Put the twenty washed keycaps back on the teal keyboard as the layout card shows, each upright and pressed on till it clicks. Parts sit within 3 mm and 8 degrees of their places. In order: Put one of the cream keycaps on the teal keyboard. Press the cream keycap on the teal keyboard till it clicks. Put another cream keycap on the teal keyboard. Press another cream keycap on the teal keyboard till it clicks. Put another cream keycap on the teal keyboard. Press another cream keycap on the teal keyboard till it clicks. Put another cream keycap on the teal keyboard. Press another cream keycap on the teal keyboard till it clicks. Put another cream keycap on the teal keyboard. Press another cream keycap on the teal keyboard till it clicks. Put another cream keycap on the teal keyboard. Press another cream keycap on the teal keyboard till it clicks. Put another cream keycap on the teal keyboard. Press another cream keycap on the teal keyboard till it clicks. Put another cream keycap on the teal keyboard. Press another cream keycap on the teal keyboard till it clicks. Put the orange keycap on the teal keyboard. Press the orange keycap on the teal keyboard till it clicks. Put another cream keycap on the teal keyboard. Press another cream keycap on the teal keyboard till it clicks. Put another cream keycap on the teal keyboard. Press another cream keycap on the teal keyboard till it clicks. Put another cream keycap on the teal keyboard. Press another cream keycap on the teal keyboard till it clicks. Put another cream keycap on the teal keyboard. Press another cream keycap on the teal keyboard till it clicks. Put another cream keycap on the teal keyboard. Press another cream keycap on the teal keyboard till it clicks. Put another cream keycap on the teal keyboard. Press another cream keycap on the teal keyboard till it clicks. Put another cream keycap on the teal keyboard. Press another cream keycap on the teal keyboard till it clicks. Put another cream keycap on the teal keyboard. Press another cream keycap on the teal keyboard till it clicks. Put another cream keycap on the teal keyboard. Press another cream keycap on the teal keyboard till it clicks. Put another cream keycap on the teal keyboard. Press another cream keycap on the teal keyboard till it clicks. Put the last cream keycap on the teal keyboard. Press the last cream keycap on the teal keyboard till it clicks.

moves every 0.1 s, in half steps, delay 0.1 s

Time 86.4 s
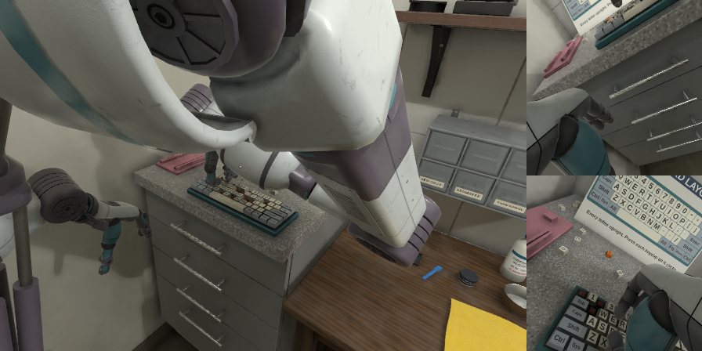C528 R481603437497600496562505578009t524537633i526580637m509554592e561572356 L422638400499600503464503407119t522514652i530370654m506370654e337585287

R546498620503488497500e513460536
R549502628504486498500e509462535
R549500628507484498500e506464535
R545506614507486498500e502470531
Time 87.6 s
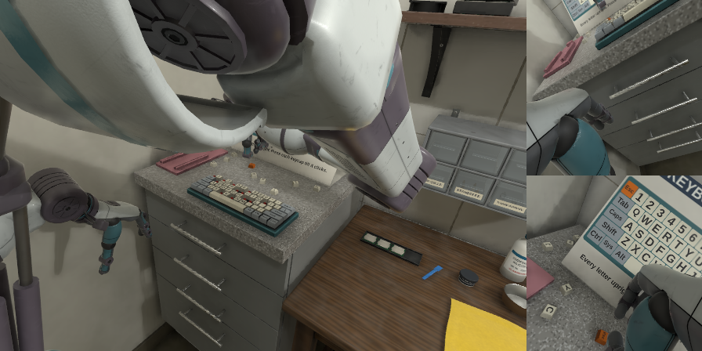C528 R499605483501600501548499588009t524537633i526579636m509554592e561559370 L422638400499600503464503407119t522514652i530370654m506370654e337585287

hold
R500536500
R500566500t500501500i500498499
R499560499t501504500i501495499
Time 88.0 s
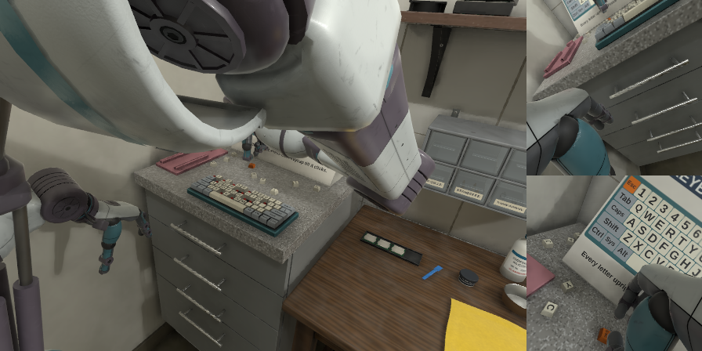C528 R499612483501600500548500588009t524537633i526579636m509554592e560562369 L422638400499600503464502407119t522514652i530370654m506370654e337585287

R500526500i501495500
R500510500t500504500i500495500
Rt500503500i500496500
R499502499t500498500i500499500
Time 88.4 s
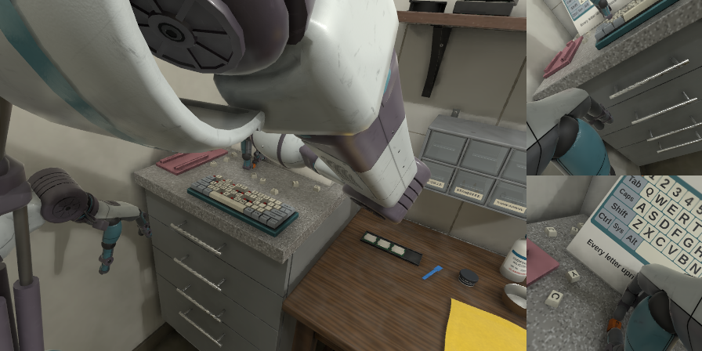C528 R500615484501600501548499588002t524541633i527574636m509554592e559564368 L422638400499600503464503407119t522514652i530370654m506370654e337585287

Rt500498500m500500499e504496501
hold
Rm500500498
Rt500502500i500499500
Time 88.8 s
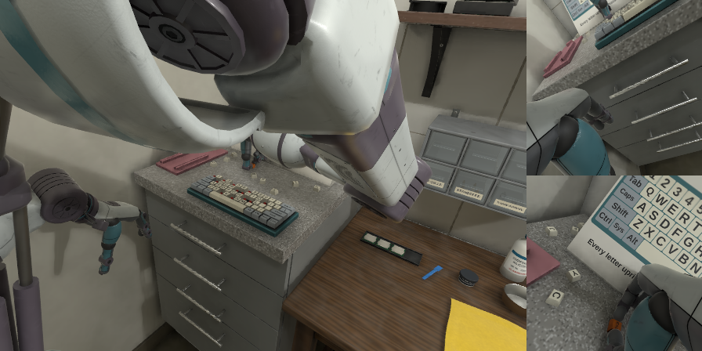C528 R499615484501600501548499588004t524540633i527573635m509554591e559563368 L422638400499600503464503407119t522514652i530370654m506370654e337585287

hold
R500498500
R500480500t500501500
R499458499500496500500
R485446484500476500500
R467448462500452500500e547468483
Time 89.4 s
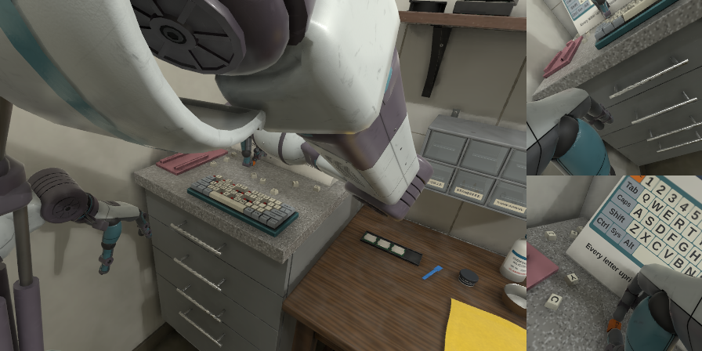C528 R499609483501600501544499590003t524540633i527573636m509554590e562561368 L422638400499600503464503407119t522514652i530370654m506370654e337585287

R449468440499428501500e559466470
R436488428499408501500e562466464
R429500420499400501500e555464469
R429500420497400503500e546458482
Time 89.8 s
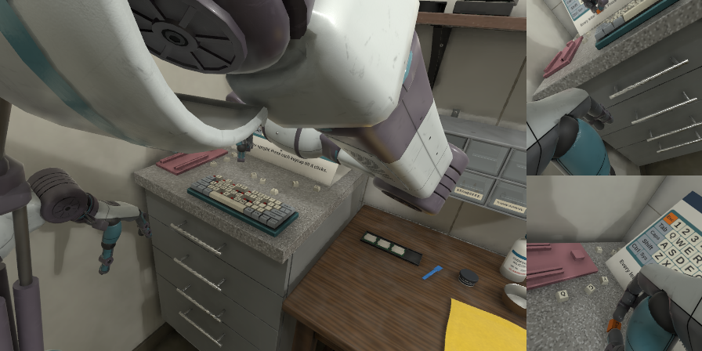C528 R487604470502600501488499599003t524540633i527573636m509554590e574553362 L422638400499600503464503407119t522514652i530370654m506370654e337585287

R437498429497408503500e534458495
R445502439499422504500e520464507
R458506457497442506500e510476509
R475508472496462504500
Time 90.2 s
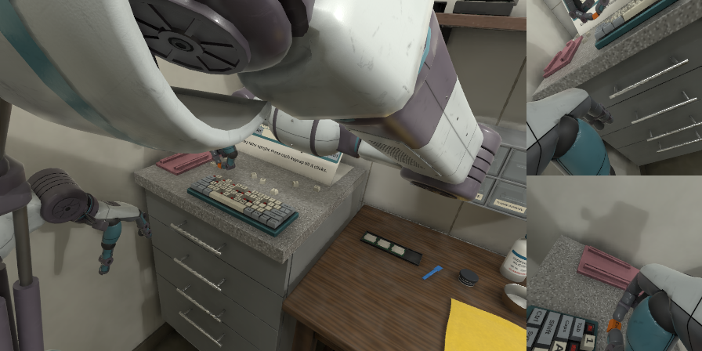C528 R473604454502600502428500570003t524540633i527573636m509554590e579546363 L422638400499600503464503407119t522514652i530370654m506370654e337585287

R487508485497480503500
hold
hold
hold
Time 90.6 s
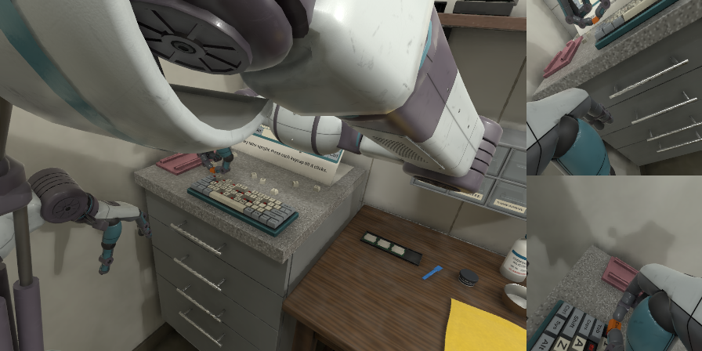C528 R471605453501600501423500563003t524540633i527573636m509554590e579545363 L422638400499600503464503407119t522514652i530370654m506370654e337585287

R500508500500502500500
R501516501500504500500
R503516500t500499500i500501500
R500510500
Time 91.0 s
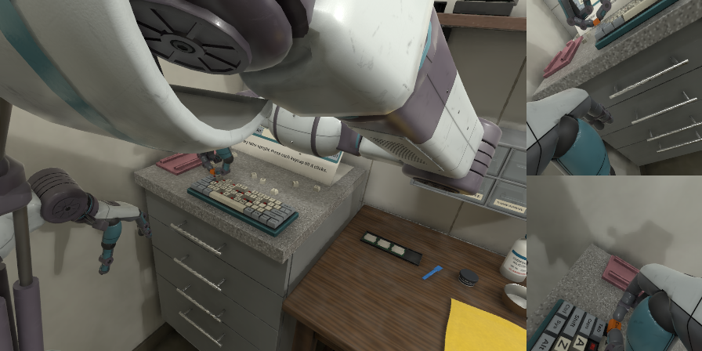C528 R472607453501600501424500565003t524540633i527573636m509554590e579546363 L422638400499600503464503407119t522514652i530370654m506370654e337585287

Rt500498500i500502500
R499502499
Rt500496500i499503500
Ri499503500
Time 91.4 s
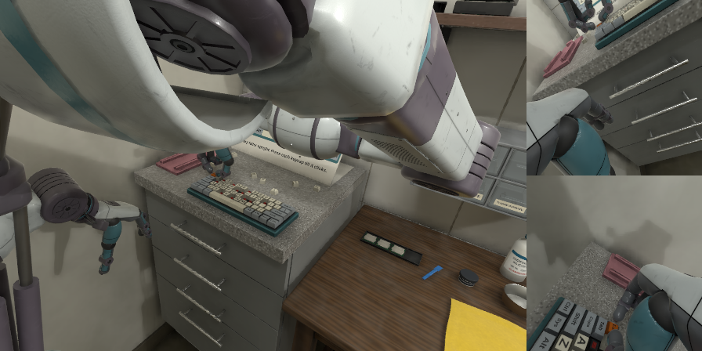C528 R471608453501600501424500565006t524538633i527575636m509554590e578547362 L422638400499600503464503407119t522514652i530370654m506370654e337585287

Rt500496500
Ri500501500
R501500499499500499500
R510492495494500495500
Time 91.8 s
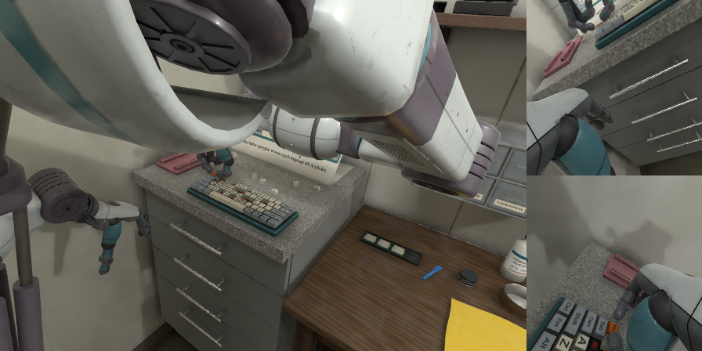C528 R472608453501600501424500565011t524535633i526578636m509554590e578547363 L422638400499600503464503407119t522514652i530370654m506370654e337585287

R517486491491500489500
R519490488488500486500t500502500i500501499m500500501
R518498486488500486500t500503500m500500502
R511506494i500501500
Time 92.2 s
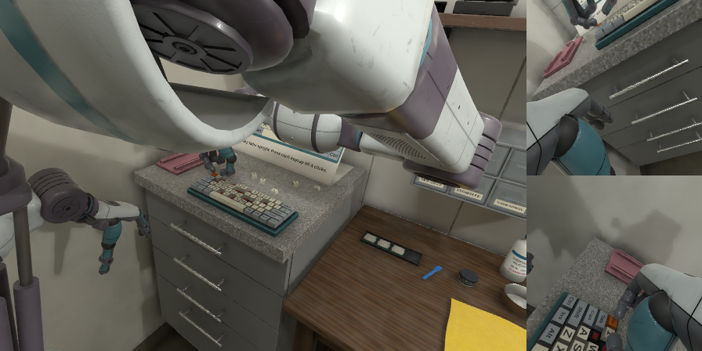C528 R475606450509599494424510565011t524535633i526578635m509554591e579543365 L422638400499600503464503407119t522514652i530370654m506370654e337585287

R504510498
R500514500
R501518499499500499500
hold
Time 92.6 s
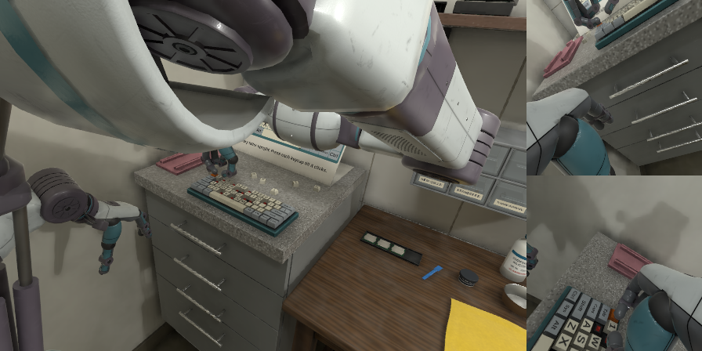C528 R476608450510599493424512564009t524537633i526578634m509554592e578543365 L422638400499600503464503407119t522514652i530370654m506370654e337585287

Ri499502502
hold
Ri499503503
R503510497
R504496498
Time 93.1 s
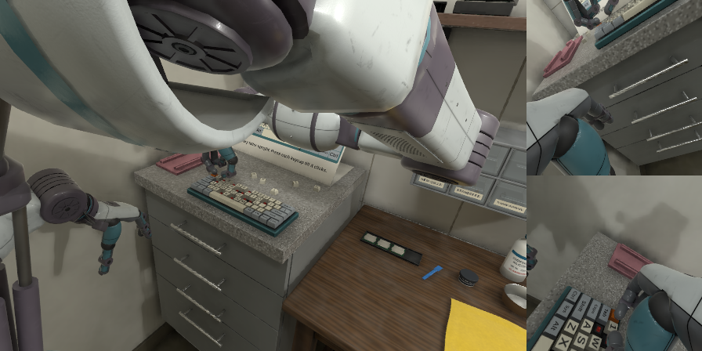C528 R476608450510599493425512564008t524537633i526578634m509554592e578543365 L422638400499600503464502407119t522514652i530370654m506370654e337585287

R507480501500496497500i499503503
R520470513501480501500i499502502
R537468528503460506500i500499500e513458509
R550484537502448507500i500499499e511454515
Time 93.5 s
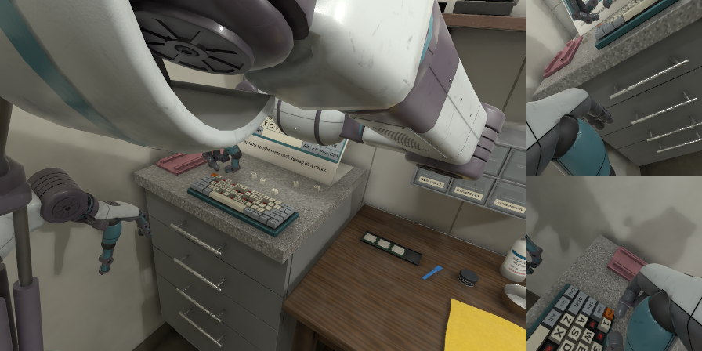C528 R480603452510599495415511552010t524537633i526581637m509554592e581538366 L422638400499600503464503407119t522514652i530370654m506370654e337585287

R556496543503444508500i500498498e501470517
R557504544502442510500i500499499
R559506545501440511500
R559510545499438510500
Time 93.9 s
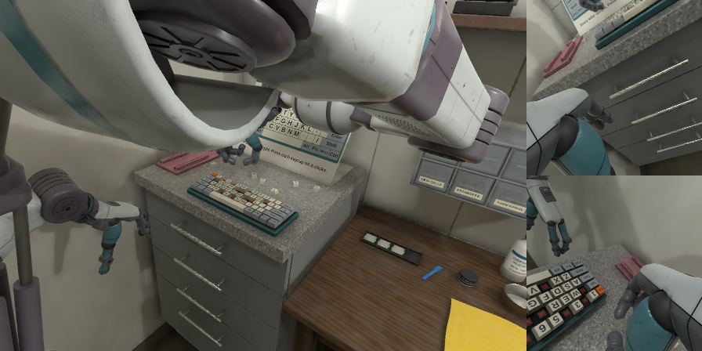C528 R493602462505600501401504511009t524537633i526579635m509554592e579535370 L422638400499600503464503407119t522514652i530370654m506370654e337585287

R546514536499450507500
R528514526499468504500
R513512512499484501500
hold
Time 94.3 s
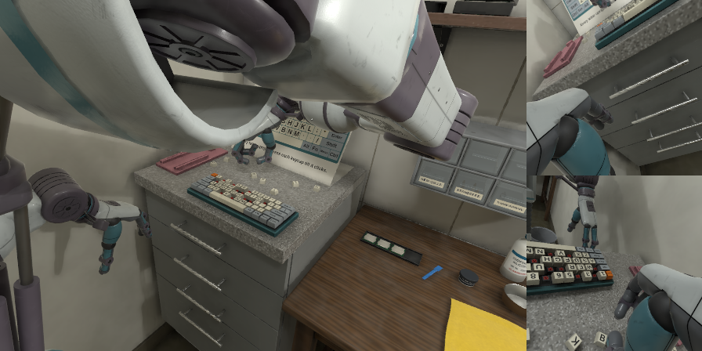C528 R500605467500600501401500484009t524537633i526579635m509554592e573537376 L422638400499600503464503407119t522514652i530370654m506370654e337585287

hold
hold
R500534500
R500564500501502499500t500501500i500498500e489522498
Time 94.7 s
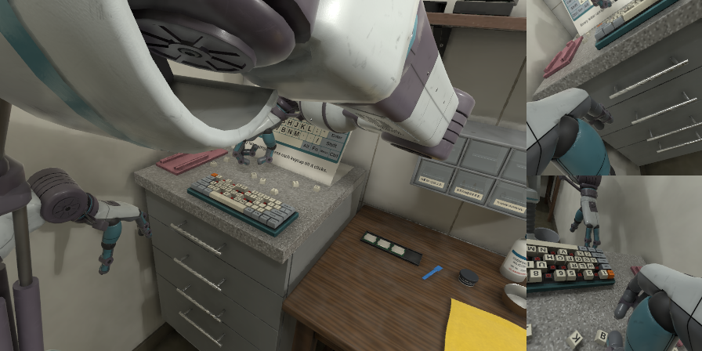C528 R500607467500600501401500484009t524537633i526579635m509554592e572538376 L422638400499600503464503407119t522514652i530370654m506370654e337585287

R500558497t500504500i501495500
R503524500i501495500
R501508499500500500500t500504500i501495500
Rt500503500i500495500
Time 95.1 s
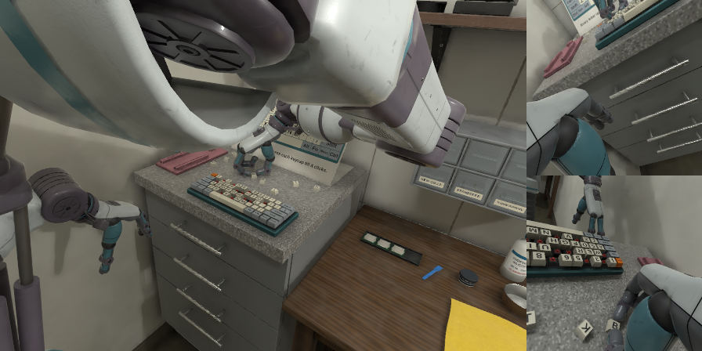C528 R500615467501600501401501484003t524541633i527574636m509554592e570541376 L422638400499600503464503407119t522514652i530370654m506370654e337585287

Rt500498500i500499500
Rt500498499i500500499m500500499
hold
R500502500t500502499i500498499m500500498
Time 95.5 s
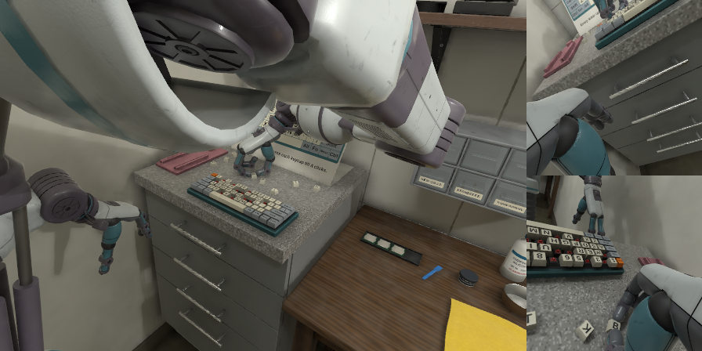C528 R500615467501600501401501484004t524539633i527573635m509554592e570541376 L422638400499600503464503407119t522514652i530370654m506370654e337585287

Rt500502500
hold
R500496500
R500480500
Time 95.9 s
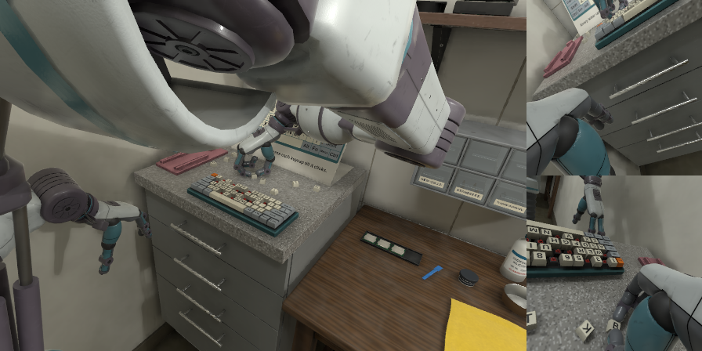C528 R500615467501600501401501484003t524540633i527572635m509554590e570541376 L422638400499600503464503407119t522514652i530370654m506370654e337585287

R501460499500504500500
R498446487500522500500
R493448472499542499500e556478453
R491468459500558500500e565482437
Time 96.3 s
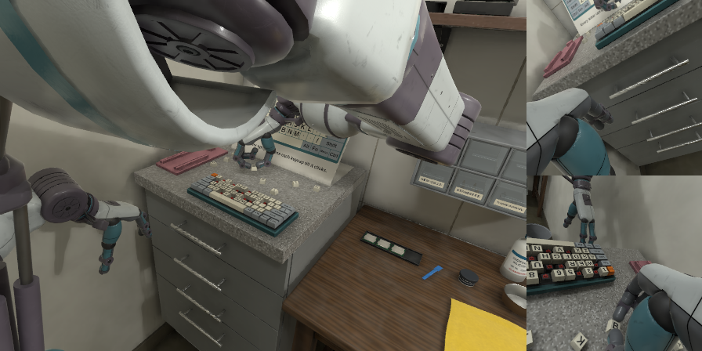C528 R499605464502600501400502501003t524540633i527572635m509554590e577537371 L422638400499600503464502407119t522514652i530370654m506370654e337585287

R489488455499566501500
R489500452499570501500
R488500454501570501500e539522424
R486502453501568501500e518564414
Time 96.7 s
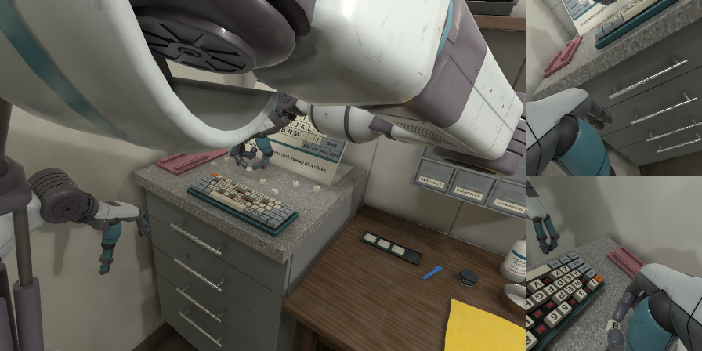C528 R497603455502600500413502550003t524540633i527572635m509554590e589537356 L422638400499600503464503407119t522514652i530370654m506370654e337585287

R486502453501568501500e499592415
R489500455501568501500e492580428
R491502457501568499500e490560442
R488500457501570499500
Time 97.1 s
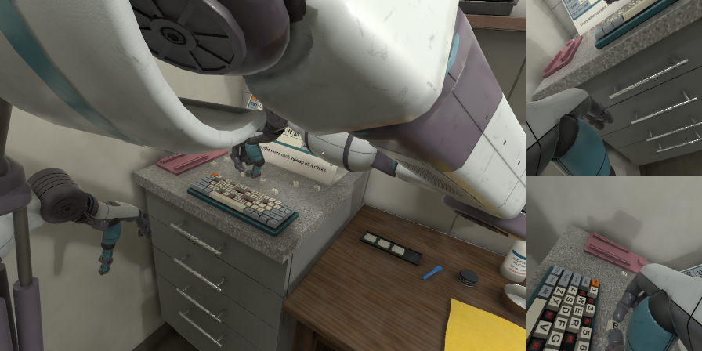C528 R494604445500600499449501586003t524540633i527572635m509554590e588553340 L422638400499600503464503407119t522514652i530370654m506370654e337585287

R485500451501578499500
R485502446501584499500
R484502440501590496500
R484502440501592496500e428574508
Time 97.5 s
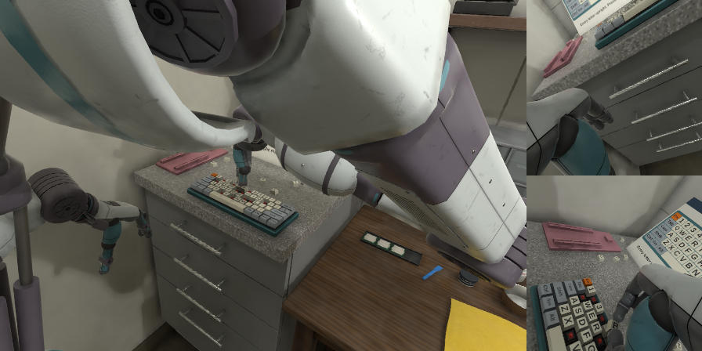C528 R491604433499600500508500600003t524540633i527572635m509554590e579568334 L422638400499600503464503407119t522514652i530370654m506370654e337585287

R483502444501586496500e429562522
R486502455500572494500e429554525
R490508467497552494500e439544517
R493510478497532494500e457530512
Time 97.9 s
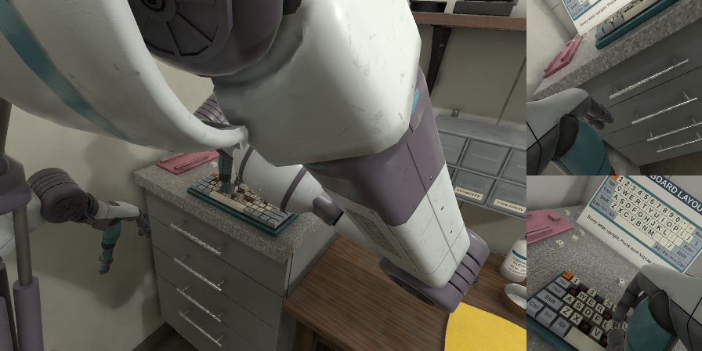C528 R489604423499600502558499581003t524540633i527572635m509554590e565580336 L422638400499600503464503407119t522514652i530370654m506370654e337585287

R497510489498516496500
hold
R500500500499500499500
hold
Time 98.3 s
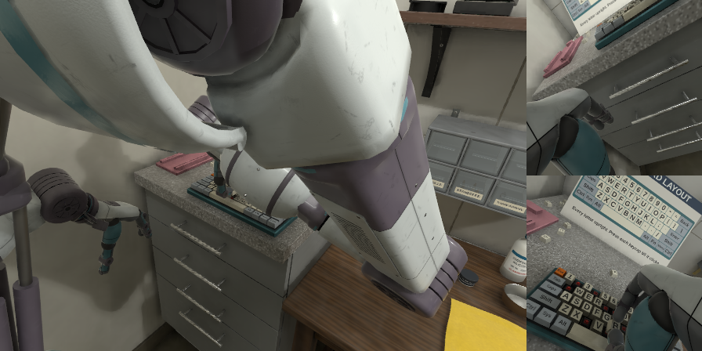C528 R488605422500600501564499577003t524540633i527572635m509554590e563582336 L422638400499600503464503407119t522514652i530370654m506370654e337585287

R500504500i500499500
R500512500499502499500t500501500i500499500
R501518499499504499500t500499500i500501500
R500514500
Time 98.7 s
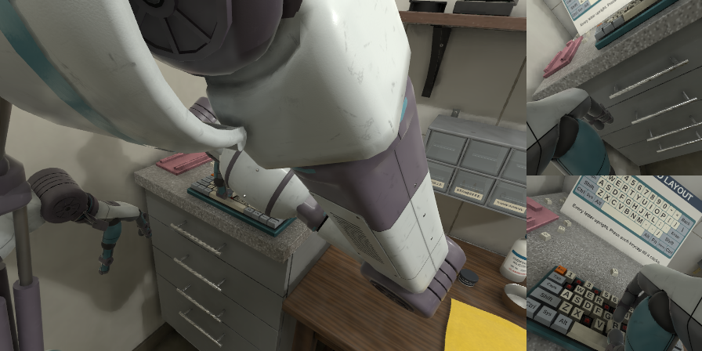C528 R488607422501600501565499576003t524540633i527572636m509554590e562582336 L422638400499600503464503407119t522514652i530370654m506370654e337585287

R500508500500502500500t500498500i500502500
R499504499t500498500
Rt500496500i499505500
Rt500498500i499505500
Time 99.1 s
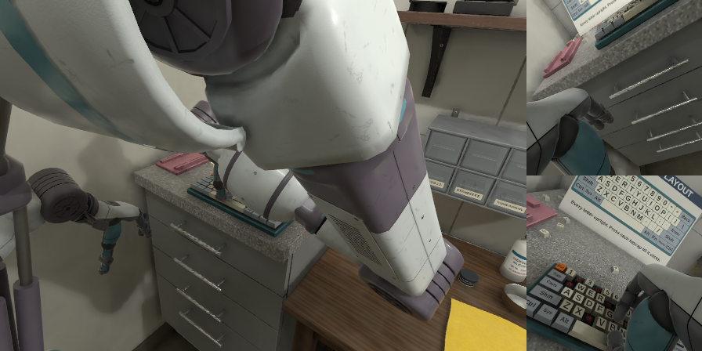C528 R488608422501600501565499576008t524537633i527575635m509554590e561583336 L422638400499600503464503407119t522514652i530370654m506370654e337585287

Ri499505500
Rt500501500i499504501
hold
R499500499499500501500
R494492492493500507500
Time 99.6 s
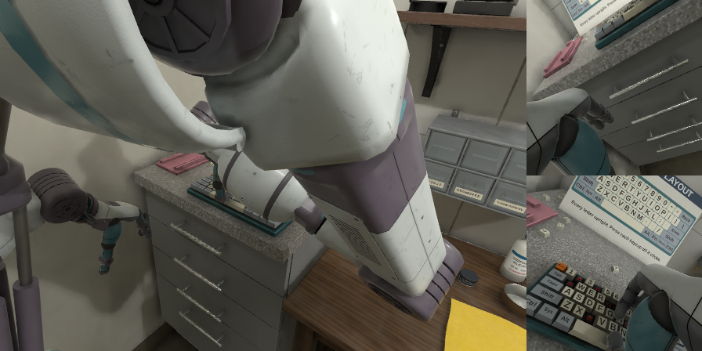C528 R488608422501600501565499576009t524537633i526578635m509554590e561583336 L422638400499600503464503407119t522514652i530370654m506370654e337585287

R489488485488500511500
R486490482486500512500m500500501
R488498484488500511500i500499500m500500502
R492506490
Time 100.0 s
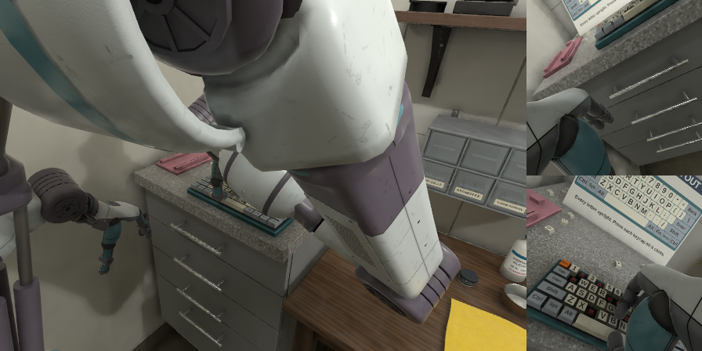C528 R485606418493599492565510575009t524537633i526580635m509554591e559585335 L422638400499600503464503407119t522514652i530370654m506370654e337585287

R499512499
R500516500e504498498
R501518499
hold
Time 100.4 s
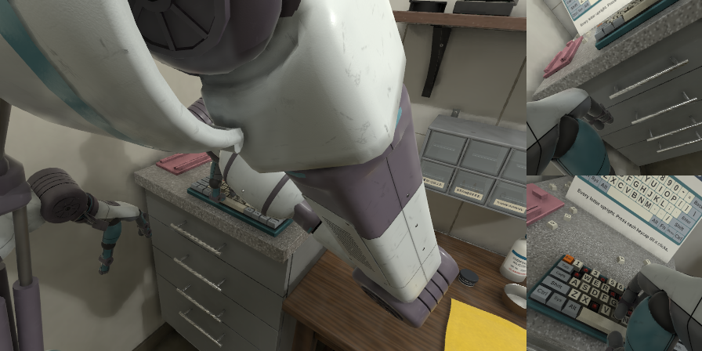C528 R485608418492599491565512575008t524537633i526578634m509554592e560584335 L422638400499600503464503407119t522514652i530370654m506370654e337585287

Ri499502502
R497512497i499503503
hold
R497506497i499503504
R497490497503500494500i499503504
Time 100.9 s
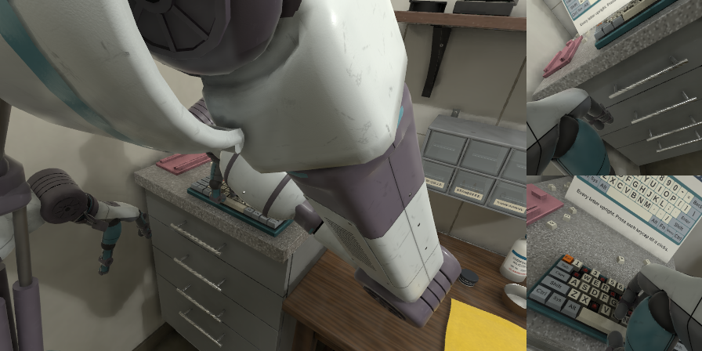C528 R485608417492599492565511575008t524537633i526578634m509554592e560584335 L422638400499600503464502407119t522514652i530370654m506370654e337585287

R504476501508494491500i499503504
R528468514505476494500i500501501
R555472531500458500500i500499499
R583488545497438503500i501498498m499500501e611414463
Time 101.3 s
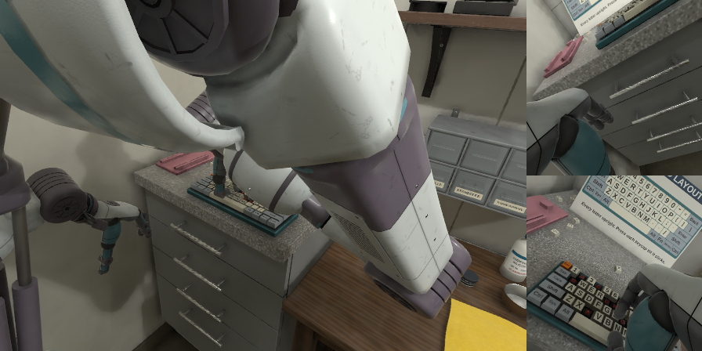C528 R491602421498600494552506585010t524537633i526580637m509554592e568578335 L422638400499600503464503407119t522514652i530370654m506370654e337585287

R599498555497424503500i500499498e624394450
R606500558499420504500e611392446
R603500559500422506500e590400454
R596500555500426506500
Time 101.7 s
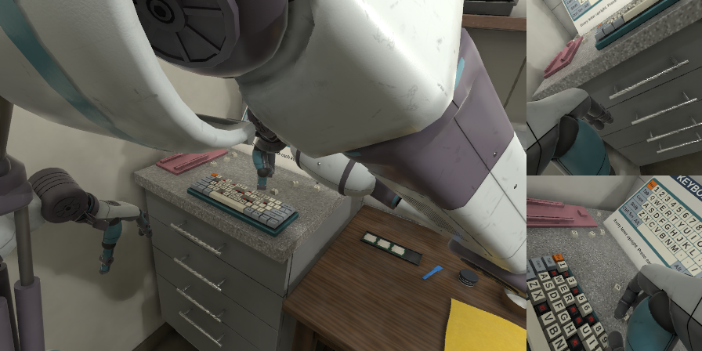C528 R513603433502600491496509600009t524537633i526579635m508554593e591556326 L422638400499600503464503407119t522514652i530370654m506370654e337585287

R590498549502430504500
R586498548502436504500
R583500545500440503500e523448513
R580500546500440503500e514454526
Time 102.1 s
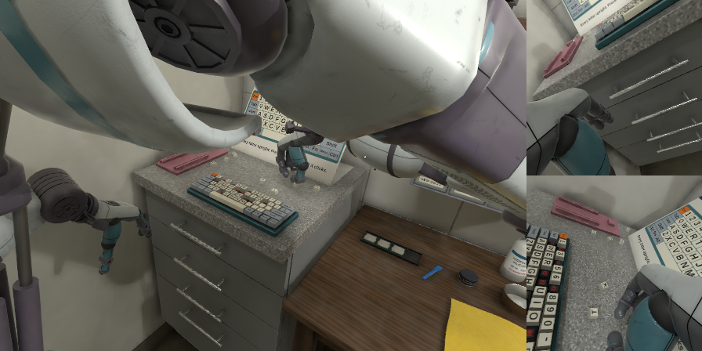C528 R531602443506600493449509585009t524537633i526579635m508554593e599543326 L422638400499600503464503407119t522514652i530370654m506370654e337585287

R579504544500440503500e503470535
R574510543500444503500e493488540
R555516531500458503500
R535514521500472500500
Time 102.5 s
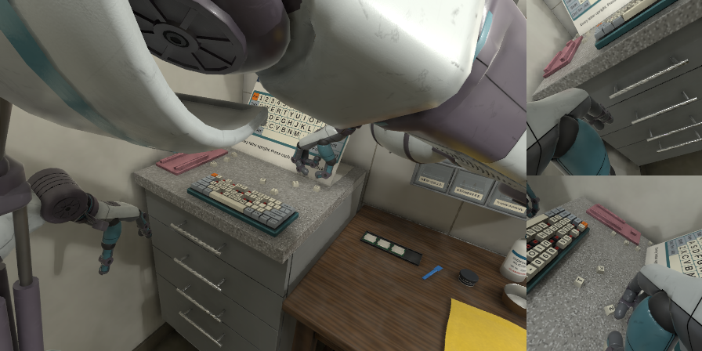C528 R546604451507600496420508559009t524537633i526579635m508554593e598539334 L422638400499600503464502407119t522514652i530370654m506370654e337585287

R518508510
hold
R500498500500500500500
hold
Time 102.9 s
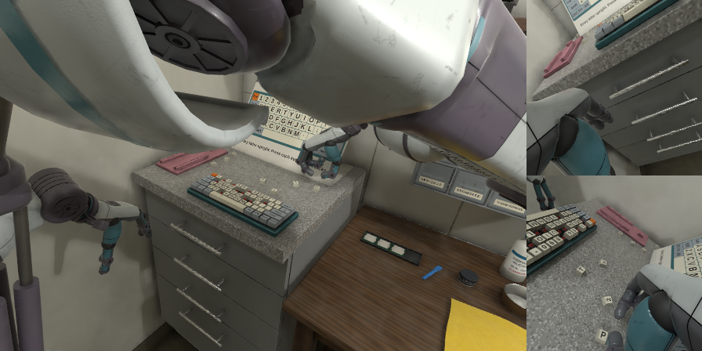C528 R549605453508600496416509554009t524537633i526579635m508554593e597539336 L422638400499600503464503407119t522514652i530370654m506370654e337585287

hold
R500502500
hold
R500502500
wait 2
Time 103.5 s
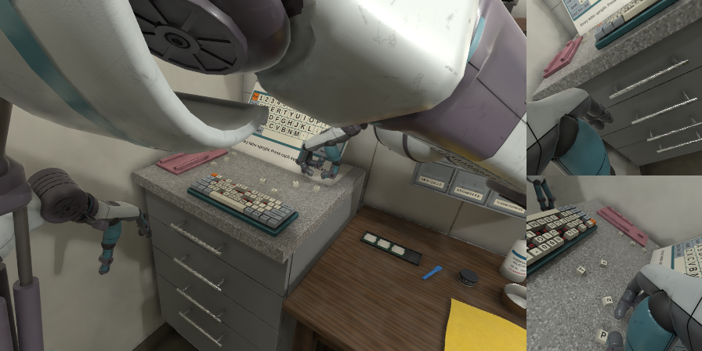C528 R549605453508600496416509554009t524537633i526579635m508554593e597539336 L422638400499600503464503407119t522514652i530370654m506370654e337585287

R500506500
R501534499
R501560499500498500500t500501500i500498500
R501552499t501504500i501495500
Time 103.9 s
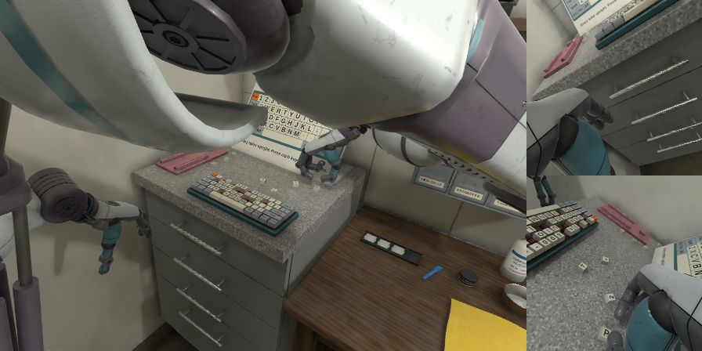C528 R549612453508600496416509553009t524537633i526579635m508554593e596542336 L422638400499600503464502407119t522514652i530370654m506370654e337585287

R501526501
R500508500t500504500i500495500
Rt500503500i500495500
Rt500498500i500499500
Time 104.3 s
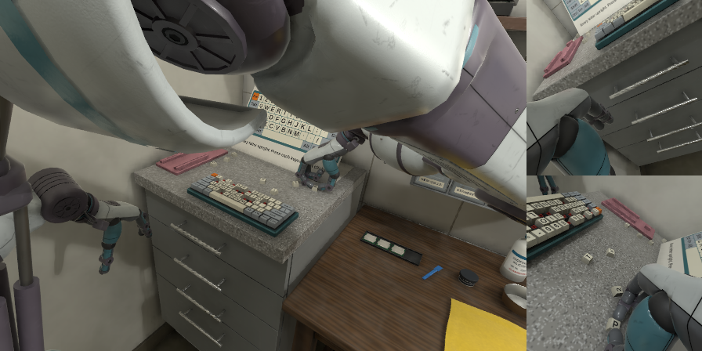C528 R549615453508600496416509553003t524541634i527574636m508554593e595544336 L422638400499600503464503407119t522514652i530370654m506370654e337585287

R500502500t500498499m500500499
Rm500500498
Rt500502500i500499500
Rt500502500m500500498
